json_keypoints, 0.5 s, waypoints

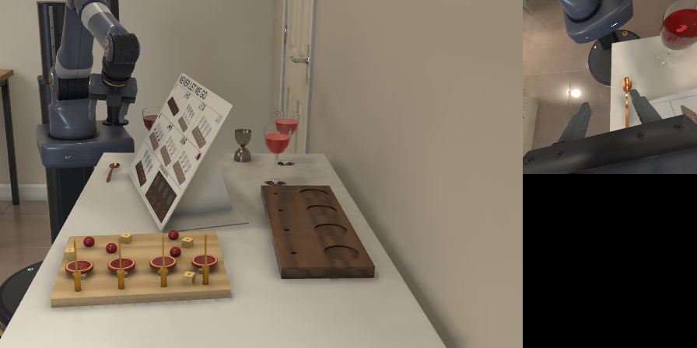R 486 43 978, -55 -11 -83, 2 99 -14, 64. Base. Camera 2107 -201 1348, -88 37 -31, 38 93 3
{"arm": {"points": [552.0, 55.2, 1077.9, 485.2, 0.7, 984.4, 487.0, 84.3, 972.5]}, "base": [0.0, 0.0, 0.000]}

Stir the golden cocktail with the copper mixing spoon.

{"arm": {"points": [592.2, 7.3, 997.6, 514.0, -11.8, 899.1, 540.1, 68.5, 899.0]}}
